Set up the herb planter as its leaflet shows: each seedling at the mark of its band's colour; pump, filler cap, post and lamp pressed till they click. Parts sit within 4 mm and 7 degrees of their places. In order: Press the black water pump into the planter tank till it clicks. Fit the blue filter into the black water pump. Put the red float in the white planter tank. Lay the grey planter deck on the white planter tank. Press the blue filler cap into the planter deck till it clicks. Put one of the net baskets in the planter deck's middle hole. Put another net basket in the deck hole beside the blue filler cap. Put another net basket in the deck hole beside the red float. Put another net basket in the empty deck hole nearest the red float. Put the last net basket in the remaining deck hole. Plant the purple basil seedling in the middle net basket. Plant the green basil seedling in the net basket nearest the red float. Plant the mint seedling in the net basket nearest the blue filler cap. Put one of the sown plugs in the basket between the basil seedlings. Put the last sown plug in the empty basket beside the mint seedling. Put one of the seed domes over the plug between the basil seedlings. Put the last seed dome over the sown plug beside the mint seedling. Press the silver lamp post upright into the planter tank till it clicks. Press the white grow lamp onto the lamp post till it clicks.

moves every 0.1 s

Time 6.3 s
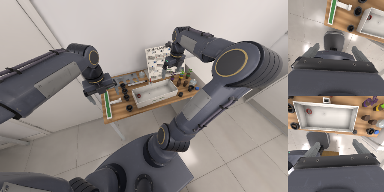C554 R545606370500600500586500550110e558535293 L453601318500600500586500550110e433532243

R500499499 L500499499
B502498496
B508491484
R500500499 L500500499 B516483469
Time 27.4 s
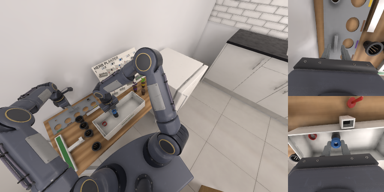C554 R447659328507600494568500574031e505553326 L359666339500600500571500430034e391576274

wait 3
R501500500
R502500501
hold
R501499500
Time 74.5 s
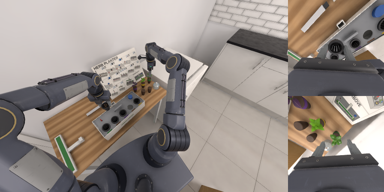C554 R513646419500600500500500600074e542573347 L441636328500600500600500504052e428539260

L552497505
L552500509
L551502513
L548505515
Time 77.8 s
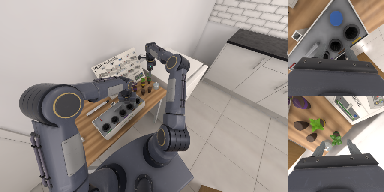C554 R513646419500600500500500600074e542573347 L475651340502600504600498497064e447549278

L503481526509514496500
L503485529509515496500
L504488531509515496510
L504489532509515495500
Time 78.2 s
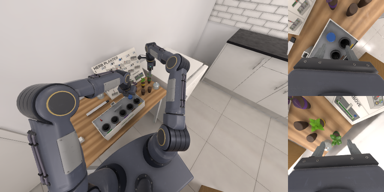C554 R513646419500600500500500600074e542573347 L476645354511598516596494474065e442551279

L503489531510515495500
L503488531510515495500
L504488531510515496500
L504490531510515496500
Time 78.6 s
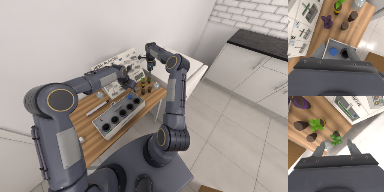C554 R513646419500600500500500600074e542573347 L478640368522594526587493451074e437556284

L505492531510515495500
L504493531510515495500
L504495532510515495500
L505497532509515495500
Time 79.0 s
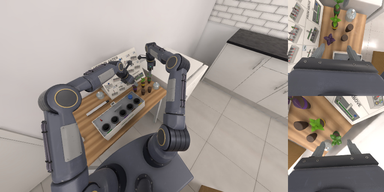C554 R513646419500600500500500600074e542573347 L480638382536588532573495432074e432565291

L505502529509514495500
L504509523509513496500
L502513514507510497500
L501515505
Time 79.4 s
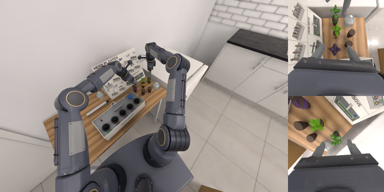C554 R513646419500600500500500600074e542573347 L482642391546582534560500420074e431578298

L500512500
L500505498501500500500
hold
hold
hold
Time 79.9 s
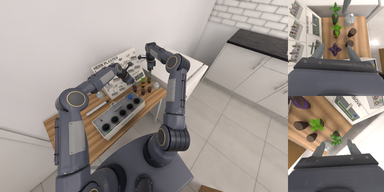C554 R513646419500600500500500600074e542573347 L482645391546582535560500420074e430580298

L499510499500497500500
L498522500500495500500
L498532499500496500500
L499533499
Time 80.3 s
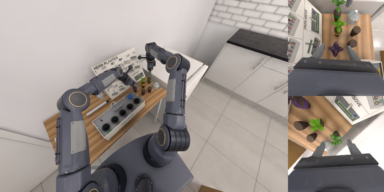C554 R513646419500600500500500600074e542573347 L481654392544582537564500423074e430583299

L499526499
L499518498500500500460
L500509498500500500460
L500503498500500500460
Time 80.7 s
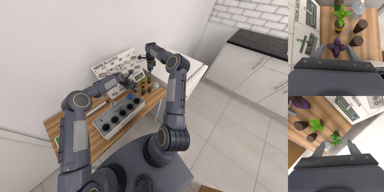C554 R513646419500600500500500600074e542573347 L481663392544582536564500423066e429587301

L500499499500500500464
hold
hold
hold
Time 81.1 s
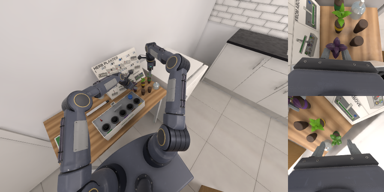C554 R513646419500600500500500600074e542573347 L481663392544582536564500423035e430587301

hold
L500499498501500500495
hold
L499499499
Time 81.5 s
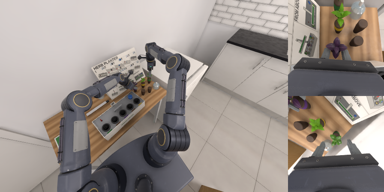C554 R513646419500600500500500600074e542573347 L482663392544582537564500423034e429587301

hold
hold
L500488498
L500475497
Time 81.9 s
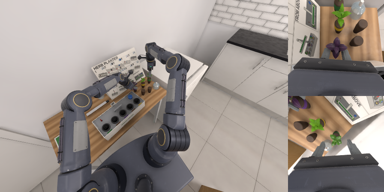C554 R513646419500600500500500600074e542573347 L481661392544582537564500423034e429586300

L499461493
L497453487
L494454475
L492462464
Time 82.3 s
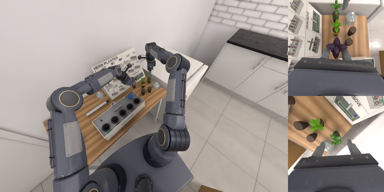C554 R513646419500600500500500600074e542573347 L480643386544582537564501423035e426573294

L490472455
L489482451
L488488449
L487492447
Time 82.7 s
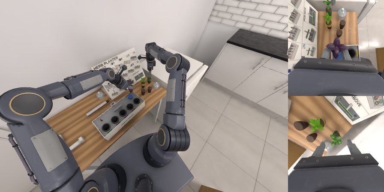C554 R513646419500600500500500600074e542573347 L476634366544582538564501423034e418556278

L485495446
L484496447
L484497447
L485499449
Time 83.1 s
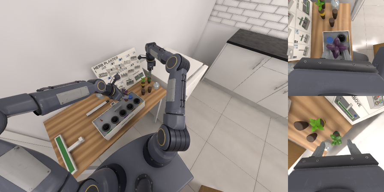C554 R513646419500600500500500600074e542573347 L469632343544582538564501423034e410546260

L486504451
L488510458
L493517473
L497522489
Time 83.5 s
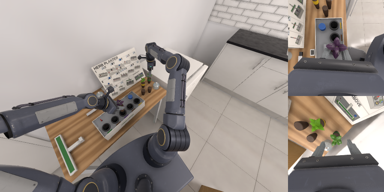C554 R513646419500600500500500600074e542573347 L464636326544582537564501423034e406543249

L499525498499500500500
L500526499
L500524499
L500522499
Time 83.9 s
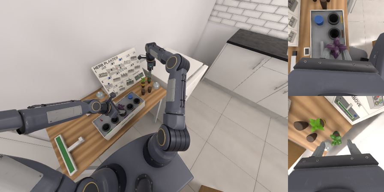C554 R513646419500600500500500600074e542573347 L464648326544582536564500423034e405547256

L500516498
L499510498
L499504499
hold
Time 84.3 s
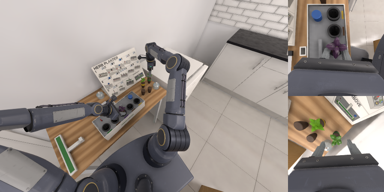C554 R513646419500600500500500600074e542573347 L464653326544582537564500423034e404549260

L500499499
hold
R500501499 L500499498500500500514
R500510499501499500500 L500499499500500500512
R501521499501498500500
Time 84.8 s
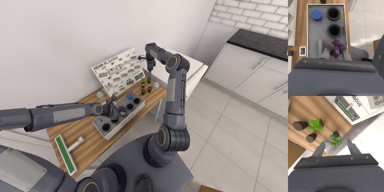C554 R513648419500600500499500600074e542574347 L464653326544582537564500423034e405549260

R501530499500498500500e504516507 L500500499
R500533499
R499527499
R500517499500500500460
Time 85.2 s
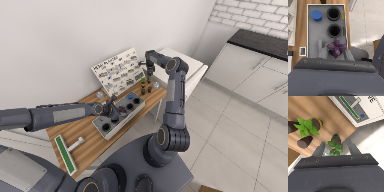C554 R514661419500600500498500600074e543579350 L464653326544582536564500423046e405549260

R500509499500500500460
R500503499501500500460
R500500499501500500460
hold
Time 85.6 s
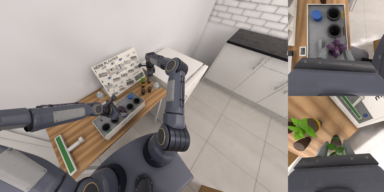C554 R514664419500600501498499600041e544580350 L464653326544582536564500423046e405549260

hold
hold
hold
hold
R499488498500500500493 L495491495
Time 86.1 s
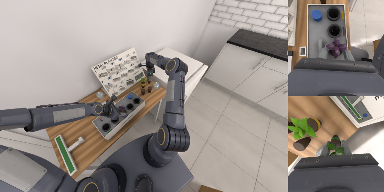C554 R514664419500600501498499600036e544581350 L464653326544582536564500423046e405549260

R499475498500500500504 L491482491
R498459496 L486474487
R496452493 L483471487
R493449488 L483472492500499500500
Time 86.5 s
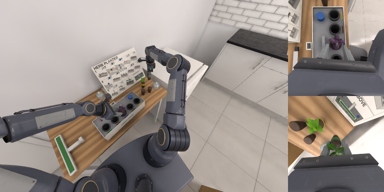C554 R513649418500600501498499600036e543573347 L458642321544582537564500423046e402545247

R489451482 L482477500499498500500
R483458473 L472486512496493502500
R476466466 L461496521494489504490
R473476461 L456502525493487504500
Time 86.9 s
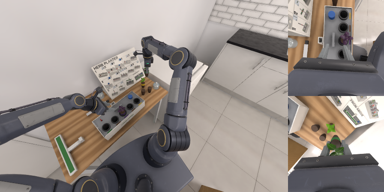C554 R505631407500600501498499600036e543560339 L446636326538585536572498430046e402544243

R471486458 L456504525493487504500
R468492455 L455504526493486505500
R467496456e498486487 L456504525493486505500
R466498456 L454503525493486505500
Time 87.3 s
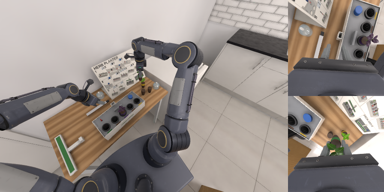C554 R492627389500600501498499600036e543551331 L426638338525591533585496447036e402546251

R467499458 L456503524493487505500
R466497458 L456503524493487505500
R465495459 L456503523493486505500
R465495459 L458503522494487505500
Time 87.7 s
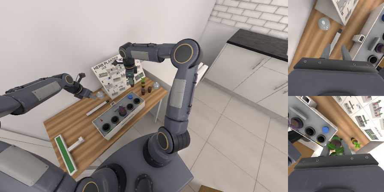C554 R477626371500600501498499600036e539547326 L407640349512596526594497466036e403552262

R466494459 L462503520494489504500
R467494457 L473503514496492503500
R469496457 L484502507498496502500
R470498454 L493500503500498501500
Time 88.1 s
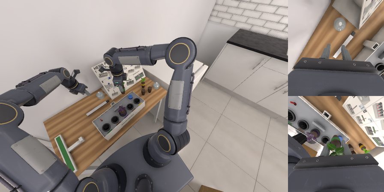C554 R462624352500600501498499600036e532545323 L394641355506598520597499477036e403558270

R473501453
R475503451
R478505452e484500498
R480508451
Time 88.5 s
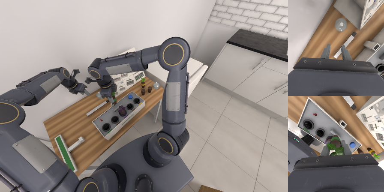C554 R451626331500600501498499600036e525543321 L394642356505598521598499478036e403558270

R482510450
R483512450
R484514452
R486517456
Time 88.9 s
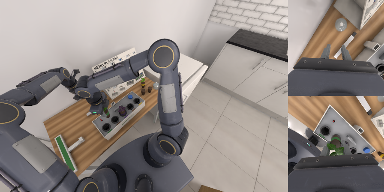C554 R443631310500600501498499600036e515543318 L394642356505598521598500478036e403558270

R489520461
R494522476
R498523490
R501524497
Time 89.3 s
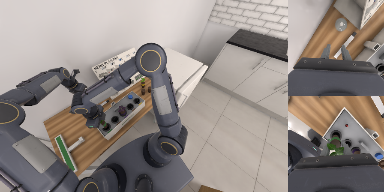C554 R439641299500600501498499600036e506545316 L394642356505598521598499478036e403558270

R501524499
R501524500
R501522500
R501516500
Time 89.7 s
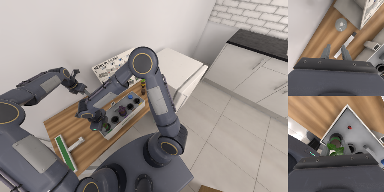C554 R439652299500600501498499600036e501549318 L394642356505598521598499478036e403558270

R501509499
R501503499
R501500500
hold
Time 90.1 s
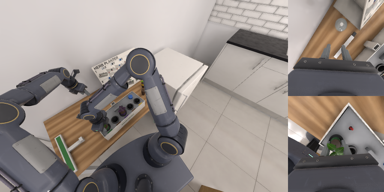C554 R439654299500600501498499600036e500549318 L394642356505598521598499478036e403558270

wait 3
R501500500
L502499500
hold
hold
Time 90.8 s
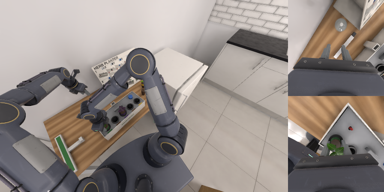C554 R439655299500600501498499600036e500550318 L394642356505598521598499478036e403558270

hold
R502499500
R502500500500500500514
R502500499500500500510
hold
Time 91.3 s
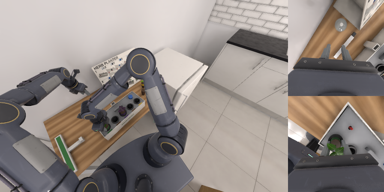C554 R440655299500600500498500600037e500549318 L394642356505598521598499478036e403558270

hold
R500497500
R501488500
R501477500
